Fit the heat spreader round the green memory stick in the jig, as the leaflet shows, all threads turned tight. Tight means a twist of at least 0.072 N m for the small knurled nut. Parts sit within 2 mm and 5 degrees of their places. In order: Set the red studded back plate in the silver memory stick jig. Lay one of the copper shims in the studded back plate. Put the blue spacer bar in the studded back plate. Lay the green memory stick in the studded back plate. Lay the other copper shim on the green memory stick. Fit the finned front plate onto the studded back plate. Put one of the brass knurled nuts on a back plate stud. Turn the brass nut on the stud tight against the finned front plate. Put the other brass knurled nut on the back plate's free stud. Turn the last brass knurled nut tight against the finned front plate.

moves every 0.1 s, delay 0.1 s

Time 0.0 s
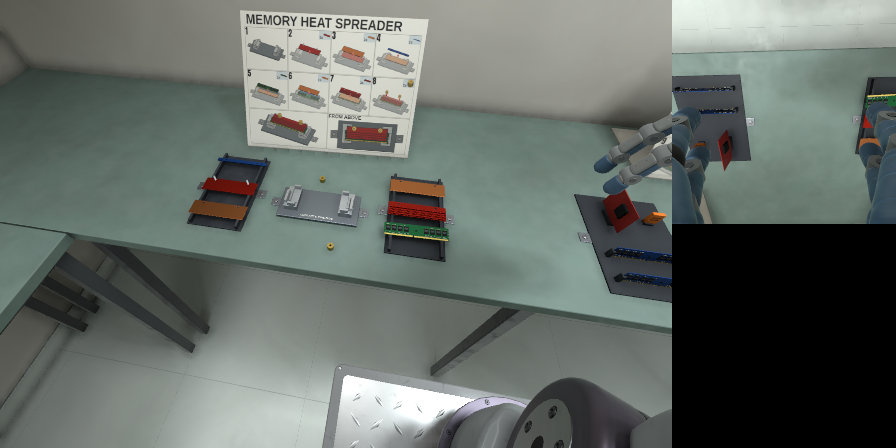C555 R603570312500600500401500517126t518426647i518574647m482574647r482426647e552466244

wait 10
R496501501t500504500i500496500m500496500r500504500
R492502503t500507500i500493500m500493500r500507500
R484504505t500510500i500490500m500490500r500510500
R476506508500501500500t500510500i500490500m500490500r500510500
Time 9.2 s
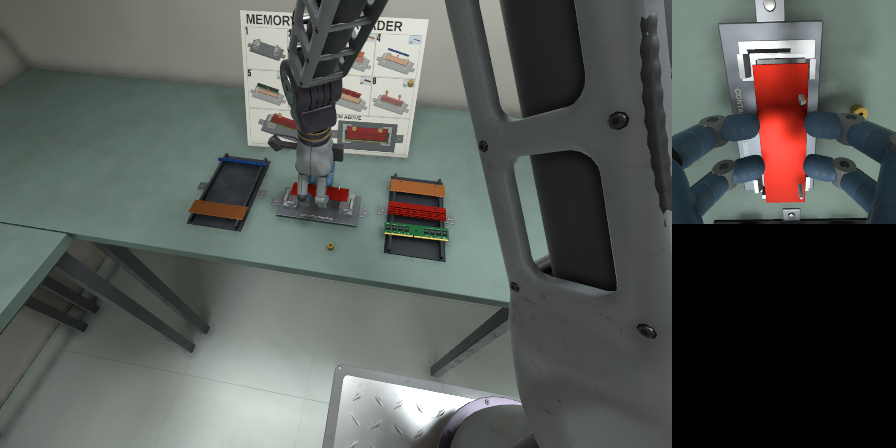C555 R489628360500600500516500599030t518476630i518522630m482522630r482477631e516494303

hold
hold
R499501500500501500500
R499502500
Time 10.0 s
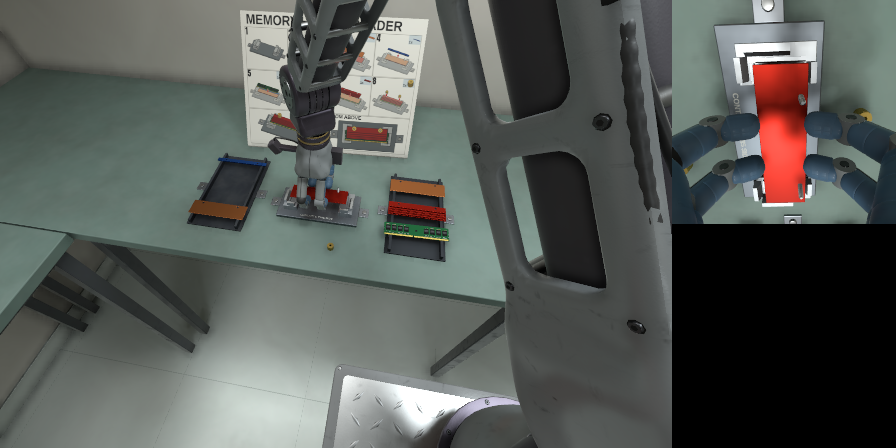C555 R489630360500600500517500598030t518476630i518522630m482522630r482477631e515496304

R500506500
R500506500
R500504500
R500503500
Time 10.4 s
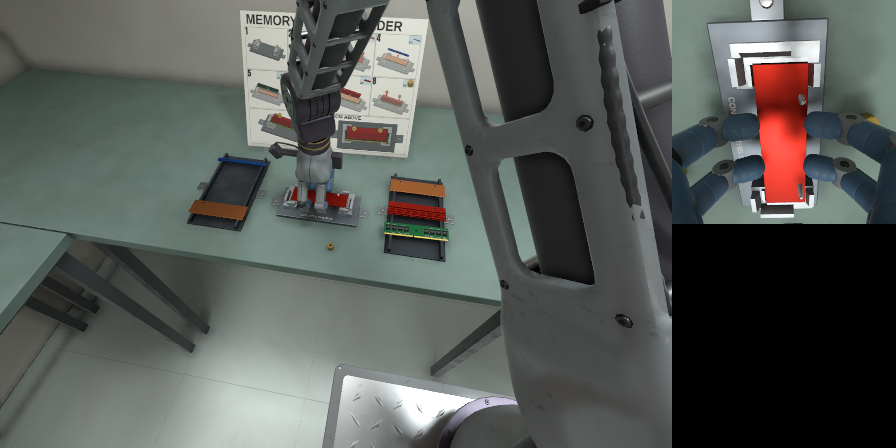C555 R489633360500600500517500598030t518476630i518522630m482522630r482477631e515497306

R500501500
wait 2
Ri500498499m500498499r500503499
Rt500499500i500499500m500499500r500501500
Ri500501500m500501500r500499500
hold
Rt500498500i500502500m500502500r500498500
Ri500502500m500502500r500498500
Rt500497500i500504500m500504500r500496500
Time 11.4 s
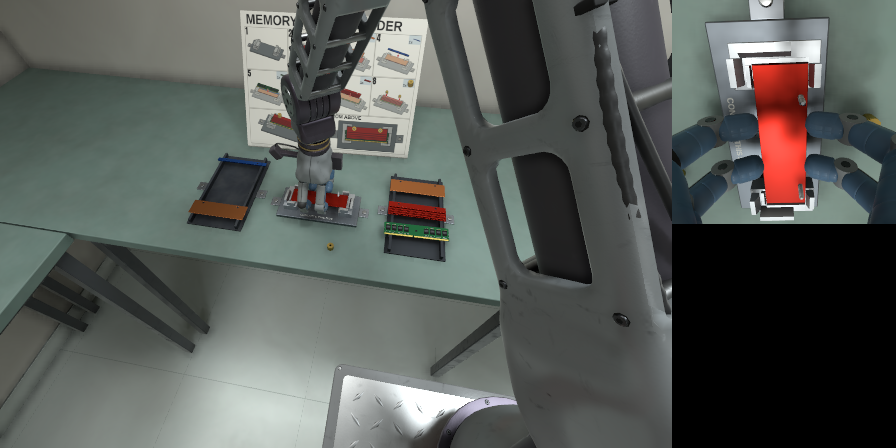C555 R489633360500600500517500598033t518474630i518523630m482524630r482476631e514497306

Ri500504500m500504500
hold
Rt500499501
hold
hold
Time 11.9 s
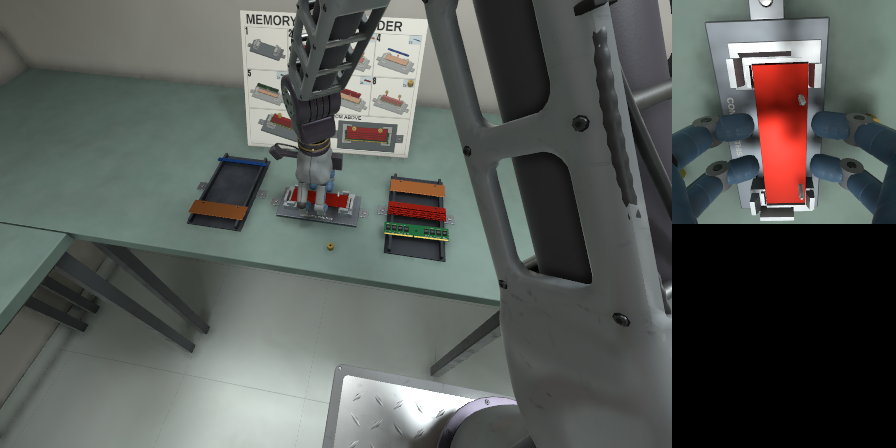C555 R489633360500600500517500598040t518472631i518528630m482528630r482472631e514497306

hold
R500499500
R500497500
R500495500
R497491500
R492486499
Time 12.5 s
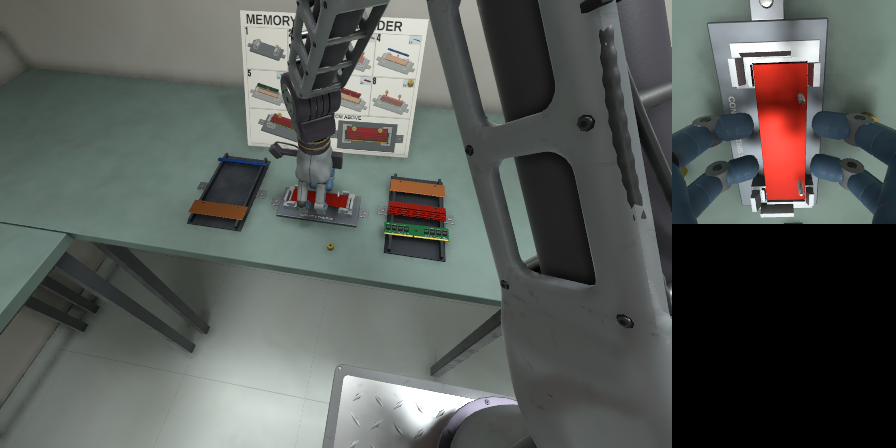C555 R489632360500600500517500598040t518472631i518528630m482528630r482472631e515496305

R483484498
R473487497
R463490496
R456493494
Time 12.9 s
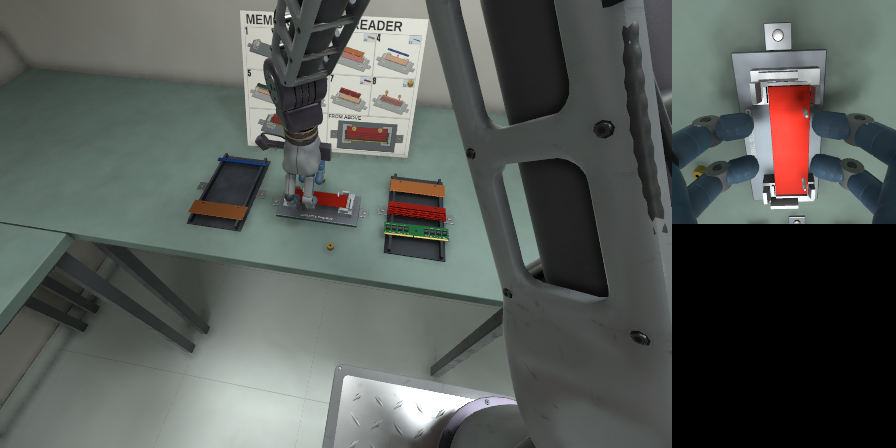C555 R481626359500600500517500598040t518472631i518528630m482528630r482472631e512495302

R453496494
R452498494
R452500494
R452503494
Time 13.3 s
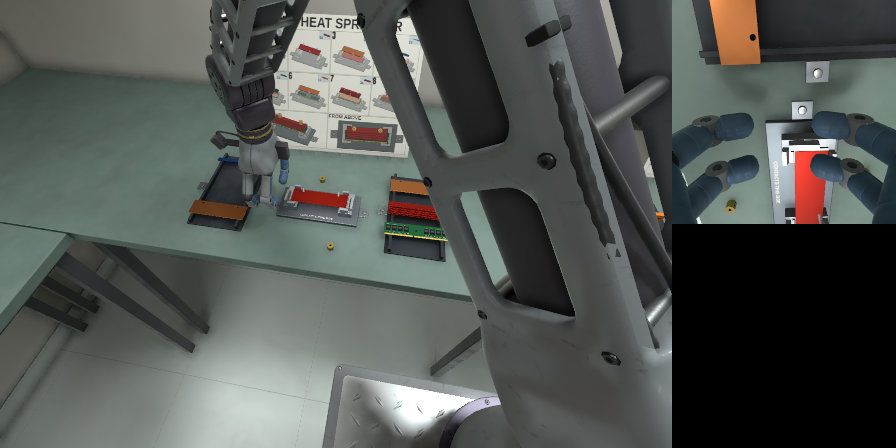C555 R459624356501600500517500598040t518472631i518528630m482528630r482472631e500500299

R455504495
R459506495
R466508496
R474509497
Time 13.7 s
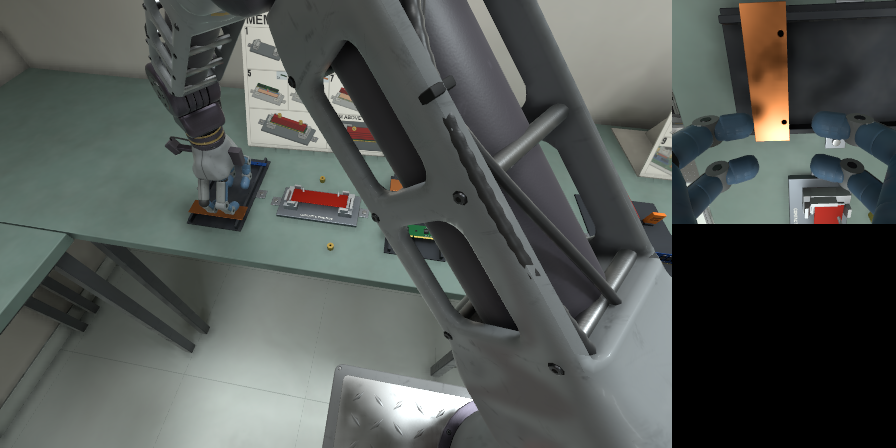C555 R442625354501600500517500598040t518472631i518528630m482528630r482472631e492505299

R482508498
R491508498
R497505500
R499503500
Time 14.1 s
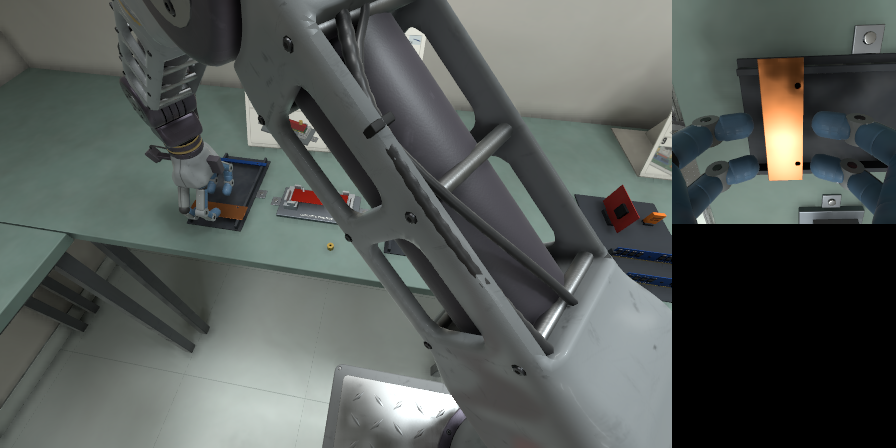C555 R433629353501600500517500598040t518472631i518528630m482528630r482472631e487510299

hold
hold
hold
R500504500500499500500
R500508500
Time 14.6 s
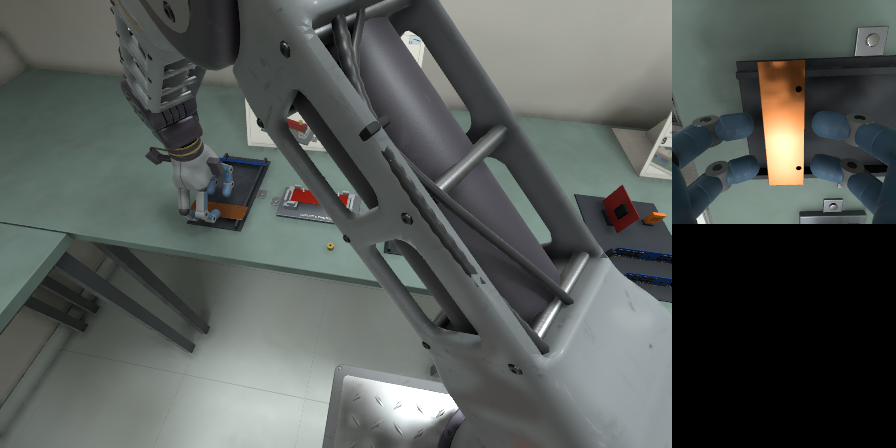C555 R433630353500600500517500598040t518472631i518528630m482528630r482472631e486511299

R500510500
R500509500
R500508500500499500500
R500505500
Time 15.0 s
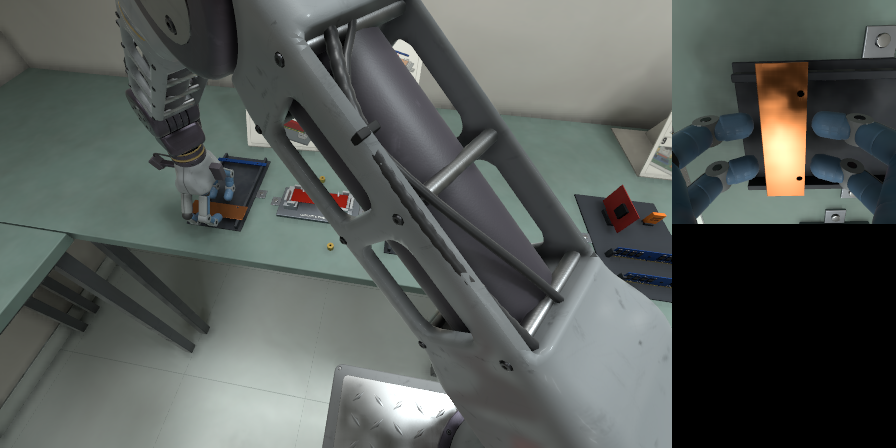C555 R433633353500600500517500599040t518472631i518528630m482528630r482472631e485513300

hold
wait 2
Rt500505500i500497500m500497500r500504500
Rt500507500i500495500m500495500r500505500
Rt500506500r500505500
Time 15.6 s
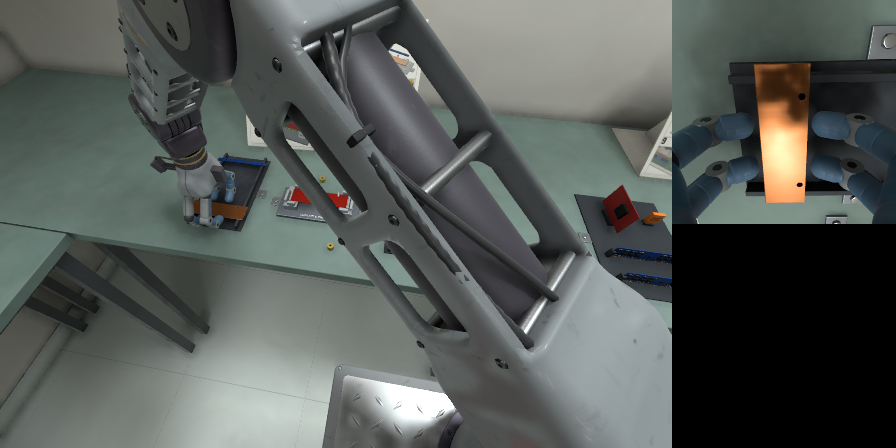C555 R433635353500600500516500599039t518472631i518527630m482528630r482473631e485514301

Ri500495500m500495500r500505500
Rt500497500i500500501m500495500r500505500
Rm500498500r500501500
Rt500499499i500497499m500498499r500503499
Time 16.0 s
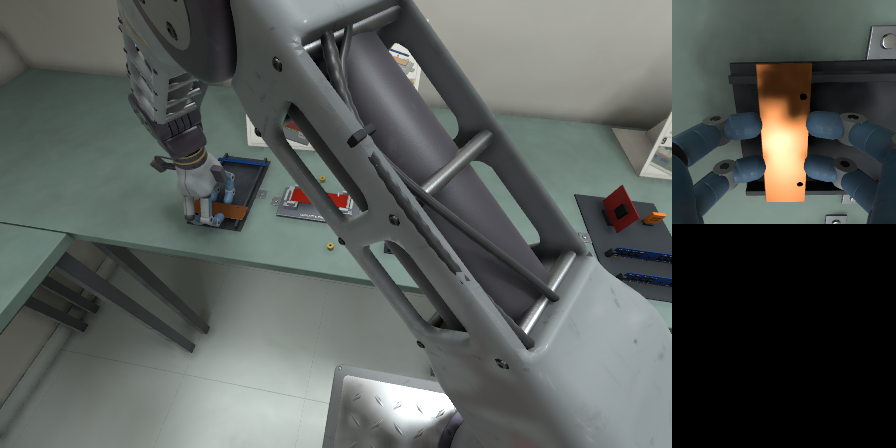C555 R433634353500600500516500599030t518477631i518523631m482522631r482478631e485513301

Rt500503498i500494497m500495497r500505497
Rm500495498
Rt500502499r500505498
hold
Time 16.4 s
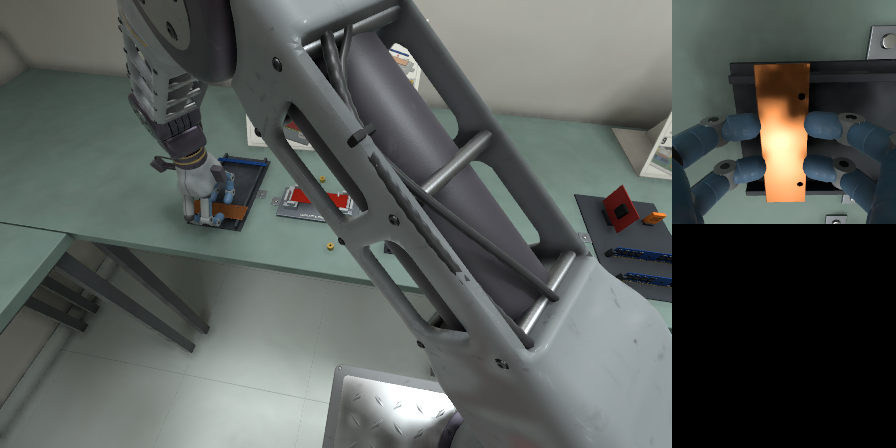C555 R433635353500600500516500599029t518477630i518522630m482522630r482478630e485514301

hold
R500499500
R500495500
R505489501
R512484502
R524482503
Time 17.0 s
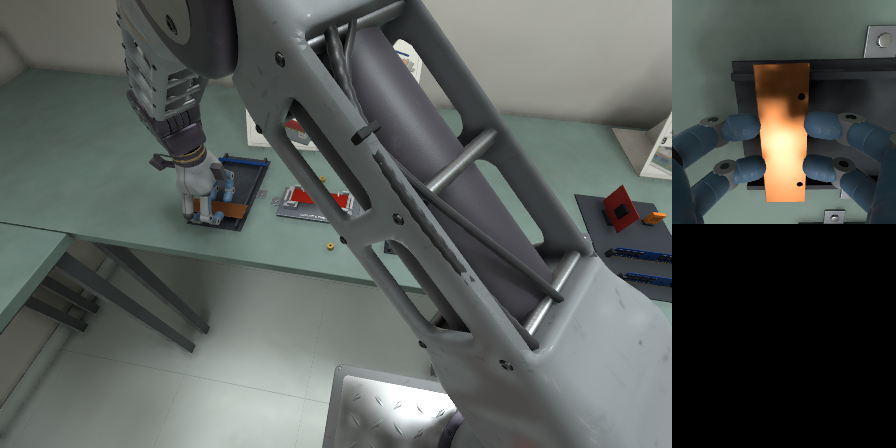C555 R435632353500600500516500599029t518476630i518522630m482522630r482478630e487510300

R536485504
R545488506i500496499
R551492507
R554494507
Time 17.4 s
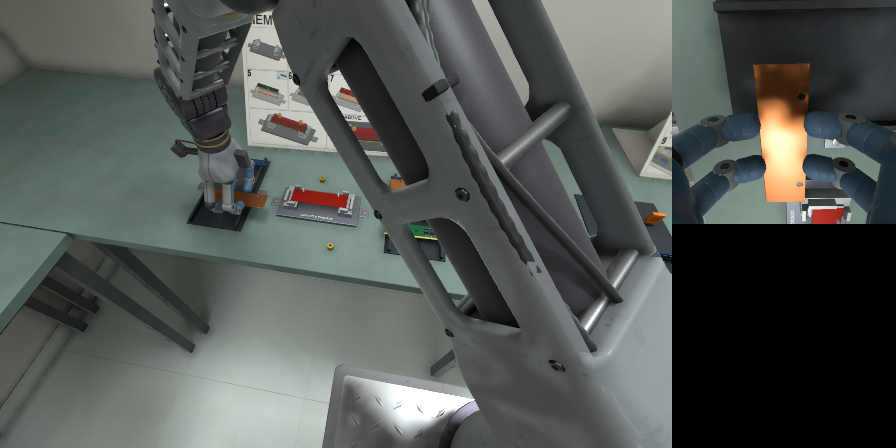C555 R448626355500600500516500599029t518476630i518522630m482522630r482478630e495503300

R554497507
R552500506500501500500
R549502506
R543503506
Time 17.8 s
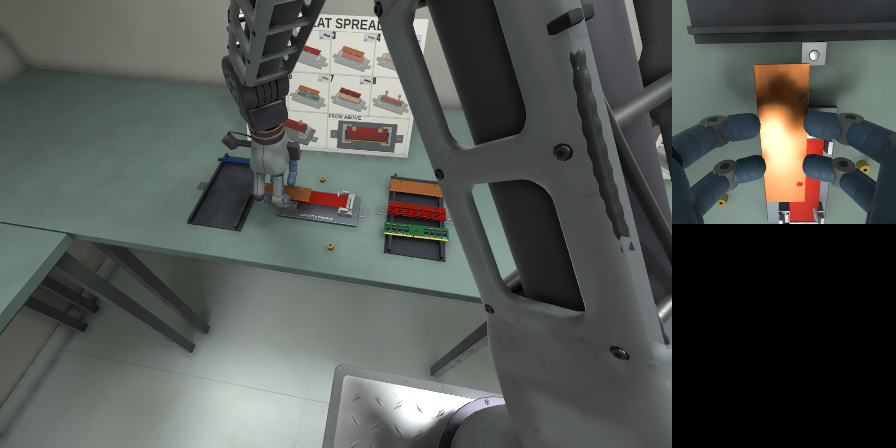C555 R472625358500600500516500599029t518476630i518522630m482522630r482478630e508496301

R535505504
R524506503
R513506502
R506505501
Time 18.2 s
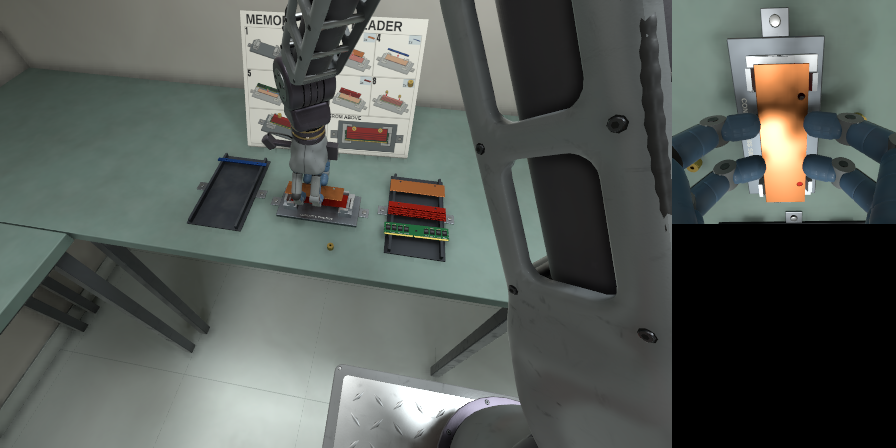C555 R487627360500600500516500599029t518476630i518522630m482522630r482478630e515494303

hold
hold
hold
R500501499
R500503499500500499500
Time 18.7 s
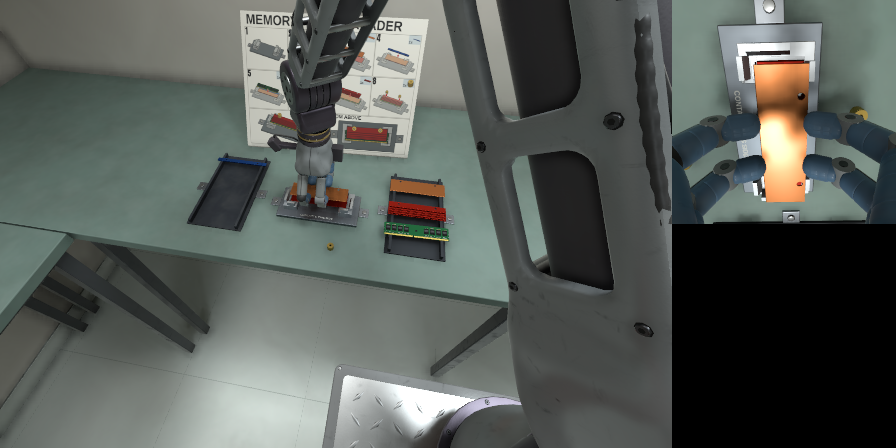C555 R489628360500600500516500599029t518476630i518522630m482522630r482478630e516495304

R500504500i500496498
R500505500
R500505500
R500506500
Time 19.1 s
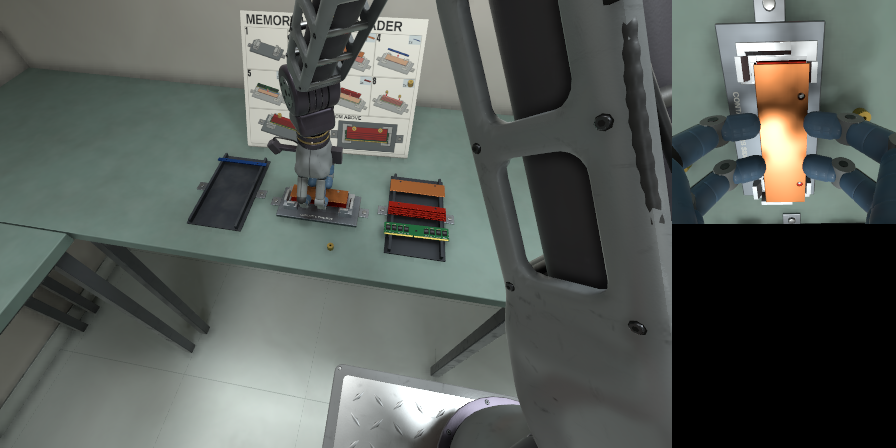C555 R489630360501600500516500599029t518476630i518522630m482522630r482478630e515496304

R500505500
R500505500
R500503500
R500502500
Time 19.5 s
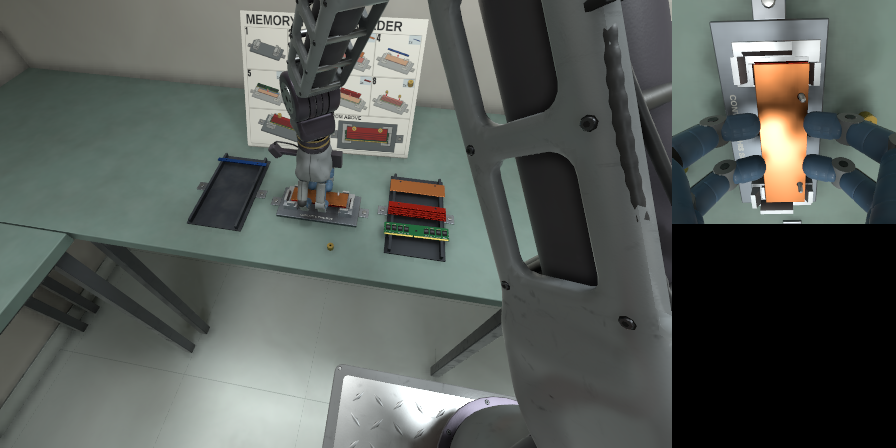C555 R489632360501600500516500599029t518476630i518522630m482522630r482478630e515497305

R500501500
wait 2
Rt500501500i500498499m500498499r500503499
Rt500501500i500499500m500499500r500501500
Rt500499500i500501500m500501500r500499500
hold
Rt500498500i500502500m500502500r500498500
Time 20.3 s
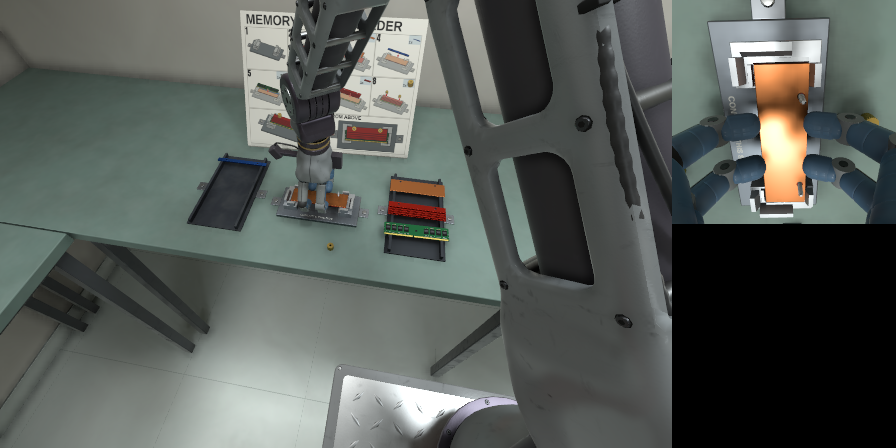C555 R489632360501600500516500599029t518476630i518522630m482522630r482478631e515497306

Rt500498500i500502500m500502500r500498500
Rt500497500i500505500m500503500r500496500
Ri500504500m500503500r500496500
Rm500503500
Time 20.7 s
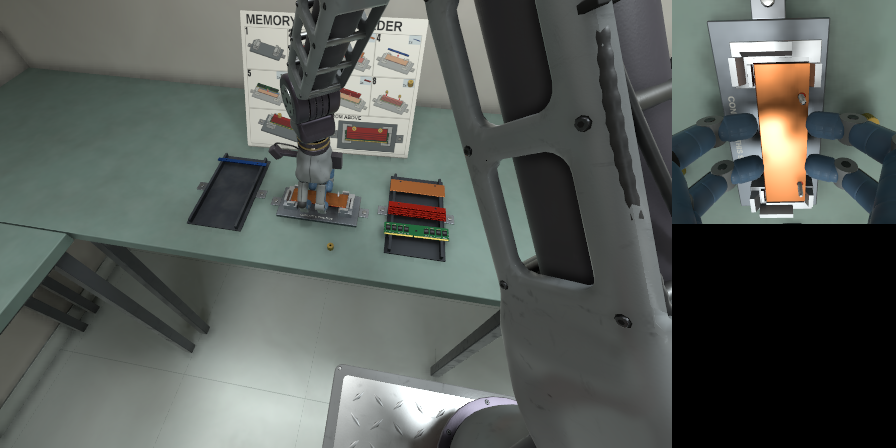C555 R489633360501600500516500599035t518473630i518525630m482524630r482475630e514497306

Rr500499500
hold
R500499500
R500497500
R500495500
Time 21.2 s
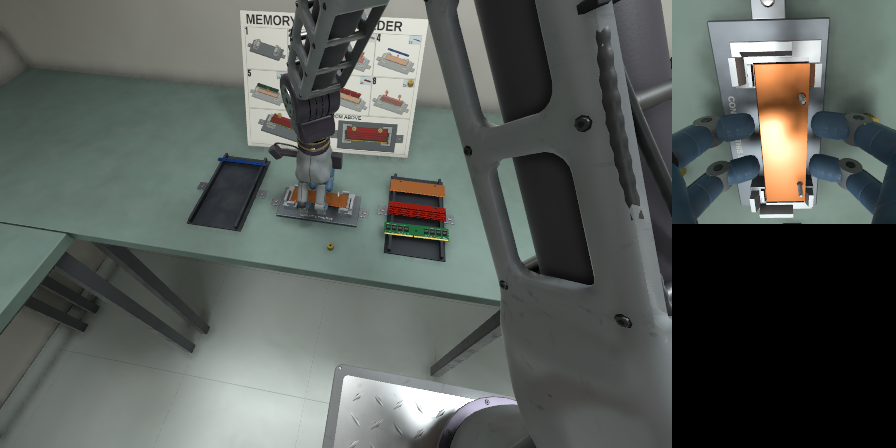C555 R489632360501600500516500599039t518472630i518527630m482527630r482473630e515497305

R497491502
R492486505
R484484510
R476487515
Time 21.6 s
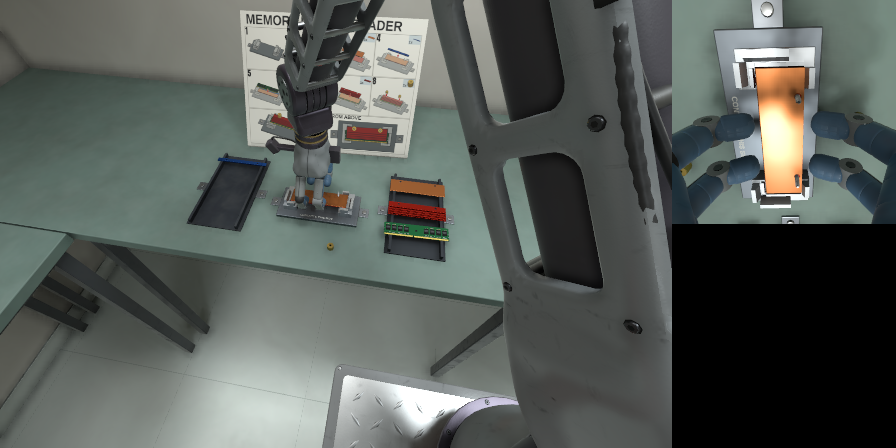C555 R487628361501600500516500599039t518472630i518527630m482527630r482473630e515496304

R468491520
R461493524
R458496526
R458498526
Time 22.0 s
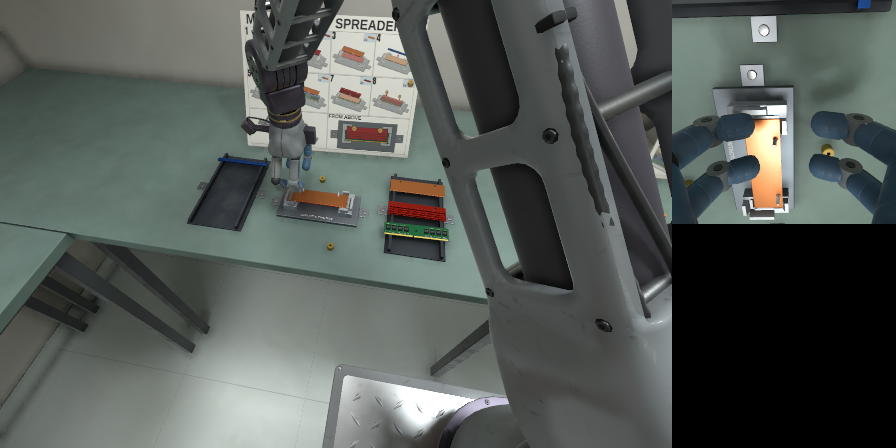C555 R474624369501600500517500599039t518472630i518527630m482527630r482473630e509501306

R458501526501500501500
R458503526
R460505525
R464506523
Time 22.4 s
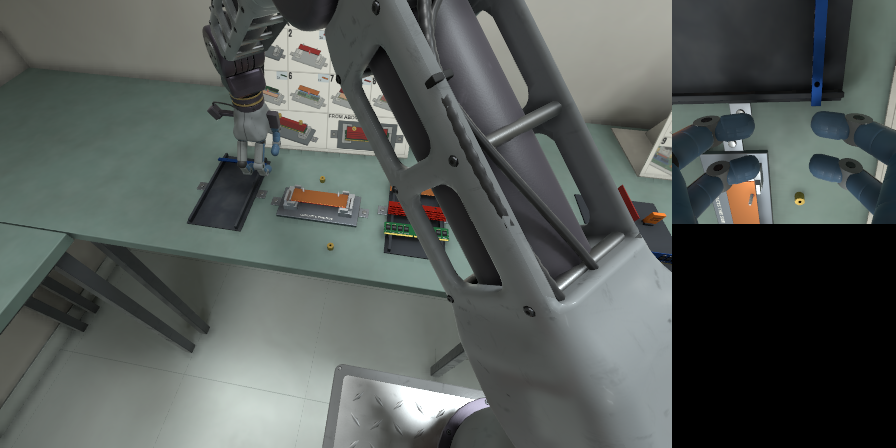C555 R453624382501600500517500599039t518472630i518527630m482527630r482473630e497518314

R470508519500500501500
R477509515
R484509510
R491508505
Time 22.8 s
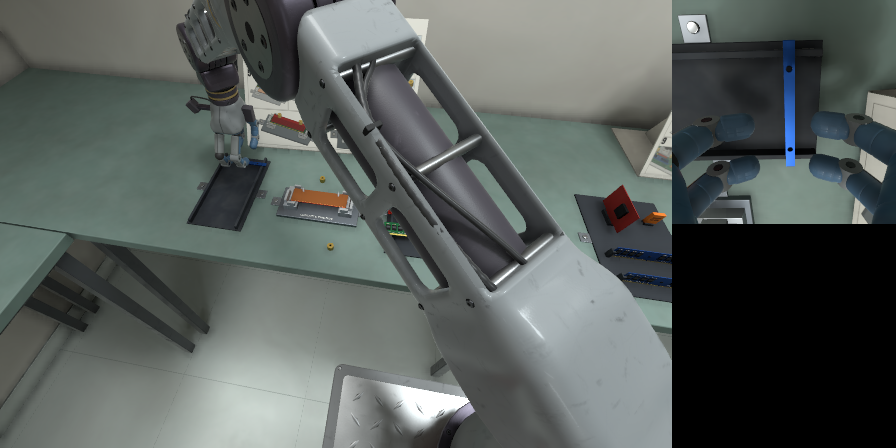C555 R442627389500600500517500599039t518472630i518527630m482527630r482473630e492529317

R496505502
R499502501
hold
hold
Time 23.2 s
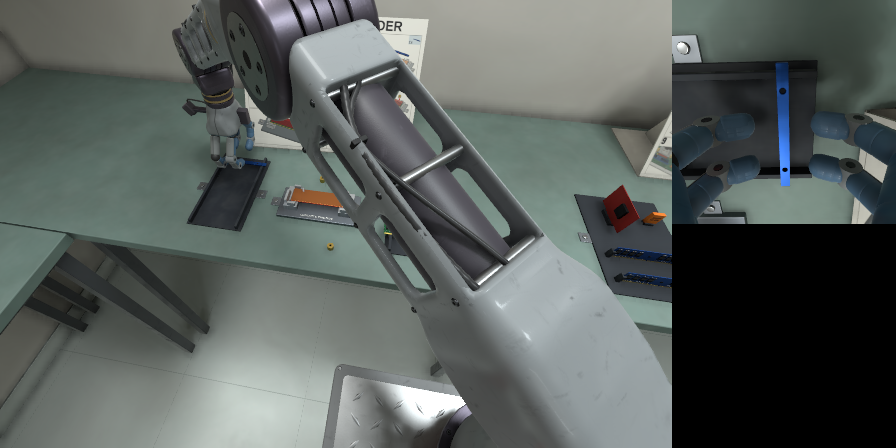C555 R439629390500600500517500599039t518472630i518527630m482527630r482473630e490533318

R501504500t500505500i500497500m500497500r500503500
R501508500t500508500i500493500m500493500r500507500
R500510500t500511500i500490500m500490500r500510500
R500509500t500499500i500499499m500498499r500502499
R500507500t500501499i500497498m500496498r500504498
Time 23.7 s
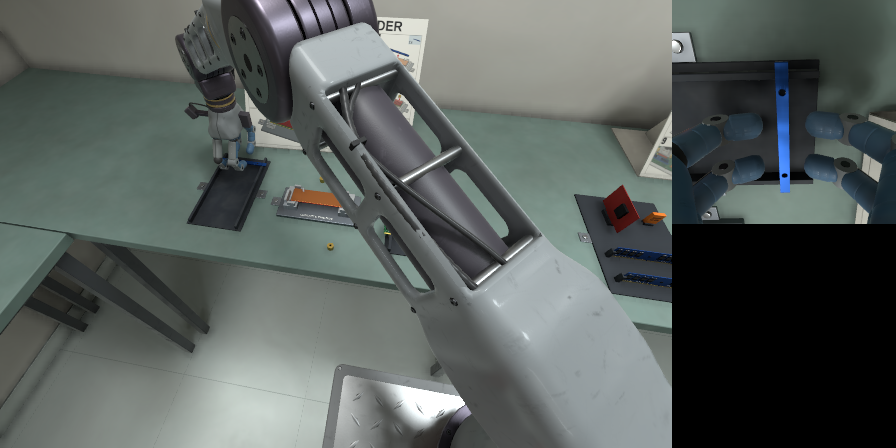C555 R440632391500600500517500599026t518480630i518522630m482521630r482478631e490534319

R500505500t500497500i500499500m500498500r500502500
Rt500503501i500496501m500496501r500504501
Rt500504501
Rt500500501i500500501m500500501r500500501
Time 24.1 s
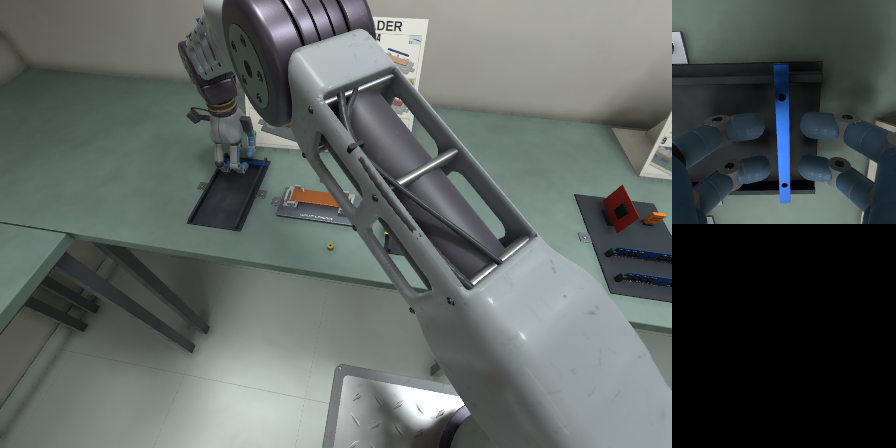C555 R440634391500600500517500599024t518479630i518519630m482518630r482482630e490535319

Rt500502499i500497499m500497499r500503499
Rt500501500i500499500m500498500r500502500
Rt500505500i500495500m500495500r500505500
Rt500505500m500495500r500505500
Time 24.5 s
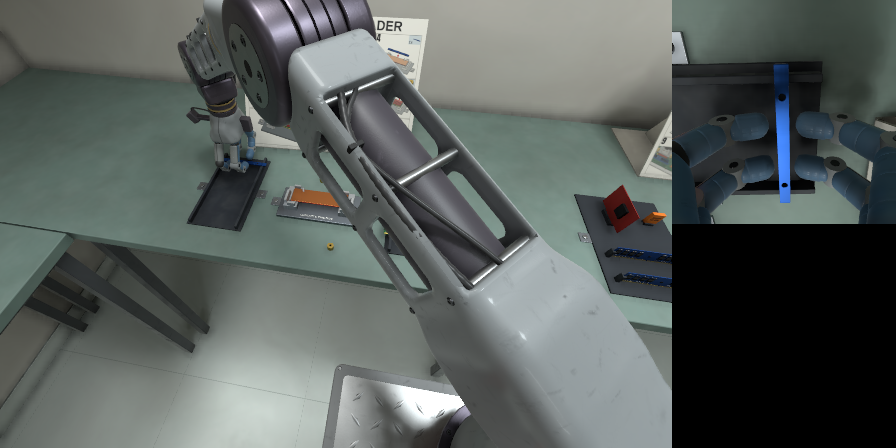C555 R440634391500600500517500599017t518483630i518516630m482515630r482485630e490535319

Ri500496500m500495500r500505500
Rt500504500i500495500m500495500r500505500
Rt500503500i500495500m500495500r500505500
Rt500504500i500495500m500495500r500505500
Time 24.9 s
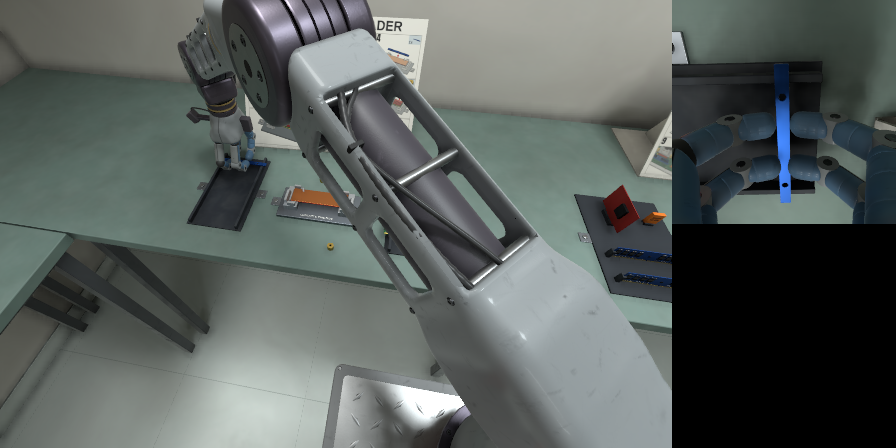C555 R440634391500600500517500599008t518488630i518511630m482510631r482490631e490535319

Rt500504500i500495500m500500499r500500499
Rt500504500i500500499m500500499r500500499
Rt500501499i500497498m500496497r500504497
Rt500502497i500494496m500493497r500507497
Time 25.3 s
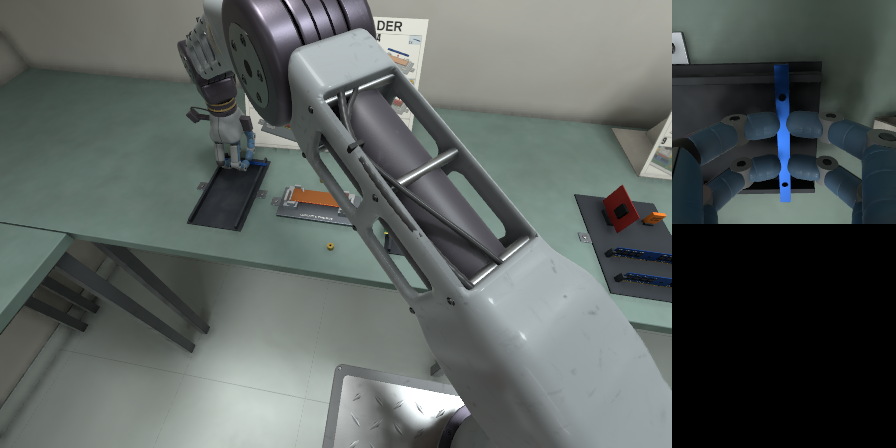C555 R440634391500600500516500599004t518490631i518510631m482510631r482490631e490535319

Ri500493496r500507497
R500500500
R500497500t500503498
R501493500i500494497
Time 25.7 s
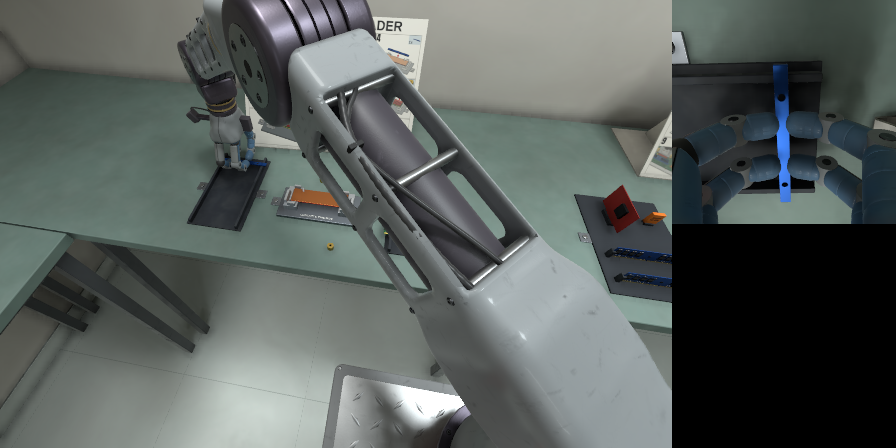C555 R440633391500600500516500599004t518489630i518510631m482510631r482489631e490535319

R505488497
R511485494
R520484489
R528487485
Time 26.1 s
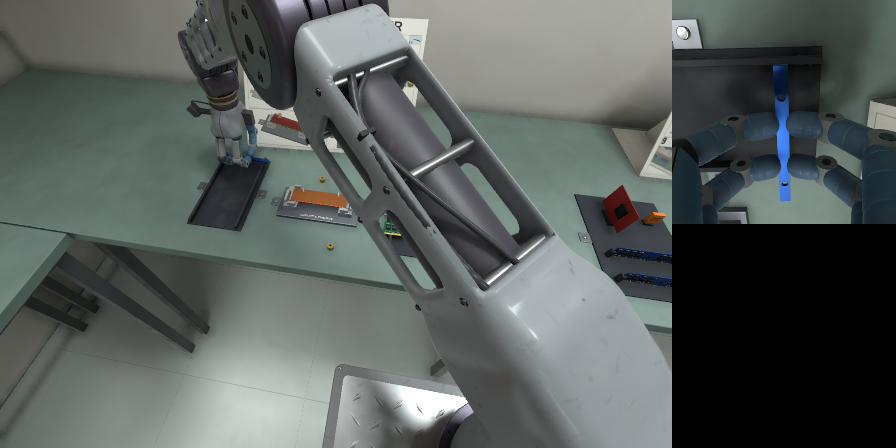C555 R443628389500600500516500599004t518489630i518509631m482510631r482489631e492530318

R535490480
R540493478
R543494477
R543496477
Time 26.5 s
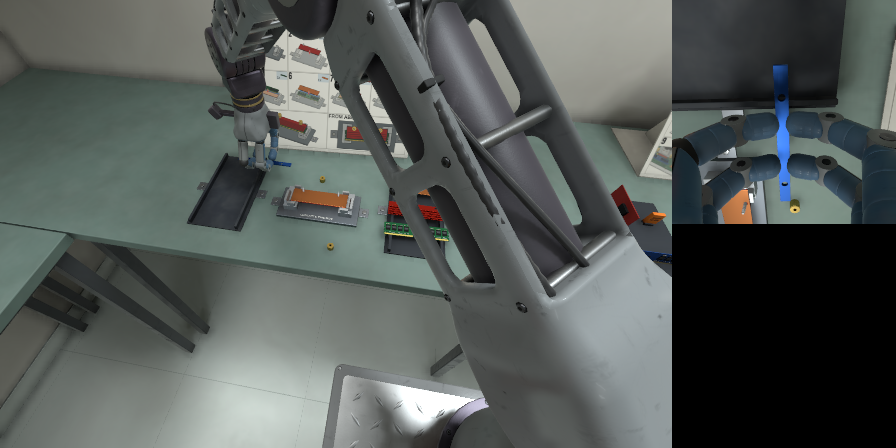C555 R461624379499600501516500599004t518489630i518509631m482510631r482489631e503510311

R543498476
R541501477
R538502479
R534503481
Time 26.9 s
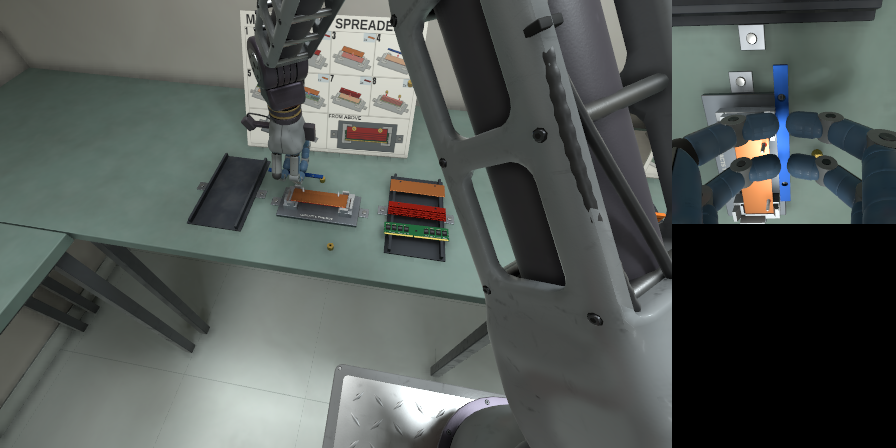C555 R479625369499600500516500599004t518489630i518509631m482510631r482489631e512499306

R528505485
R521506489
R513506493m500494497r500508495
R506505496
